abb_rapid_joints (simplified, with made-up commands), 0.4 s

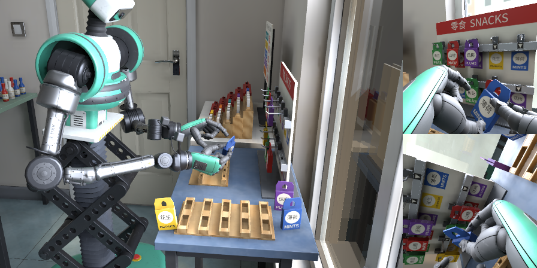R joints -8 28 -21 117 -3 -9 138, 480 -79 132, 50 85 16, 82 -41 -40, 3, tips 15 35 124, 16 60 125, 7 44 63, -10 43 56, -22 41 51. L joints 9 8 -58 111 -73 -73 109, 453 -32 138, 81 -21 -55, -55 -59 -59, 39, tips 15 -9 125, 15 -84 126, 6 -43 74, -10 -40 66, -22 -40 59. Torso joints 255. Base. Camera 528 -1213 583, -11 94 -33, 99 11 0
T_ROB_R: MoveAbsJ [-8.4,28.5,-20.6,117.3,-3.3,-9.2,137.9], v10, fine, tool0;
T_ROB_R: g_MoveTo 2.7;
T_ROB_R: Set_thumb [15.1,34.7,124.2];
T_ROB_R: Set_index [15.6,60.2,125.2];
T_ROB_R: Set_middle [6.8,44.5,62.9];
T_ROB_R: Set_ring [-9.9,42.7,55.9];
T_ROB_R: Set_little [-21.7,41.5,50.9];
T_ROB_L: MoveAbsJ [8.8,8.2,-58.1,111.4,-73.2,-73.1,108.5], v10, fine, tool0;
T_ROB_L: g_MoveTo 39.4;
T_ROB_L: Set_thumb [14.7,-9.3,124.6];
T_ROB_L: Set_index [14.5,-84.2,125.5];
T_ROB_L: Set_middle [6.4,-43.2,73.7];
T_ROB_L: Set_ring [-9.8,-40.0,65.7];
T_ROB_L: Set_little [-21.5,-39.5,59.0];
Set_torso [254.8];
Set_base [0.0,0.0,0.0];

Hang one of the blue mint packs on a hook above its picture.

T_ROB_R: MoveAbsJ [-8.1,28.3,-20.9,117.1,-3.2,-9.4,137.8], v10, fine, tool0;
T_ROB_R: g_MoveTo 0.0;
T_ROB_R: Set_thumb [17.0,48.2,120.0];
T_ROB_R: Set_index [17.9,46.4,120.4];
T_ROB_R: Set_middle [6.7,44.5,62.9];
T_ROB_R: Set_ring [-10.0,43.3,55.6];
T_ROB_R: Set_little [-21.4,41.5,50.9];
T_ROB_L: MoveAbsJ [8.7,7.7,-57.9,111.2,-73.0,-73.3,109.0], v10, fine, tool0;
T_ROB_L: g_MoveTo 39.9;
T_ROB_L: Set_thumb [14.8,-8.9,124.5];
T_ROB_L: Set_index [14.5,-84.3,125.5];
T_ROB_L: Set_middle [6.5,-44.0,73.2];
T_ROB_L: Set_ring [-9.8,-40.0,65.8];
T_ROB_L: Set_little [-21.3,-39.4,58.5];
Set_base [0.1,0.1,0.0];
